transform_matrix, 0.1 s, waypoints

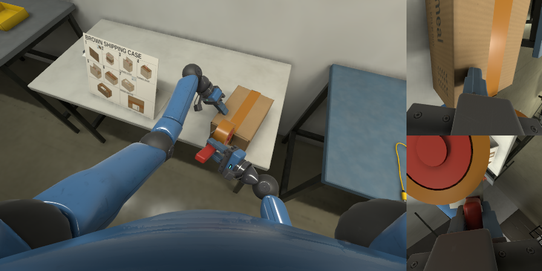R 376 -23 991, 68 72 -13, -49 31 -81, 27. L 585 -94 908, -20 -61 -76, -53 -59 61, 0. Base. Head 0 61. Camera 92 1 1582, 48 0 -88, 0 -100 0
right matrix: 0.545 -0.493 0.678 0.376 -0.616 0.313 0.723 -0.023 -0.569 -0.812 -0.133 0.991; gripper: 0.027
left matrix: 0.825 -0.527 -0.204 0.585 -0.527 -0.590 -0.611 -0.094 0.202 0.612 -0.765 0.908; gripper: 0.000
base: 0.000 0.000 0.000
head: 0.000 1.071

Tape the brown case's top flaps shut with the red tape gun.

right matrix: 0.509 -0.532 0.677 0.389 -0.600 0.345 0.722 -0.030 -0.618 -0.773 -0.144 0.998; gripper: 0.000
left matrix: 0.823 -0.531 -0.201 0.583 -0.533 -0.600 -0.596 -0.095 0.196 0.598 -0.778 0.897
head: 0.002 1.070
